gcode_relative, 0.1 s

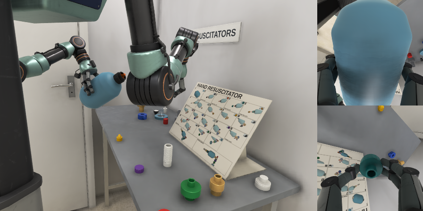R 482 -179 243, 32 34 -88, 19 89 41, 41, tips 0 -28 145, 12 30 146, -12 29 146. L 398 137 222, -1 -57 -82, 99 8 -7, 117, tips 0 67 146, 12 -67 147, -12 -67 147. Base. Camera -306 -484 396, 88 40 -25, 42 -91 4

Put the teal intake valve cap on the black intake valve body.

T1 G91 G1 X7.4 Y15.2 Z13.6 A0.7 B-3.3 C7.3 S25.3
T2 G91 G1 X6.2 Y-2.5 Z-1.4 A0.0 B-0.4 C0.3 S102.1
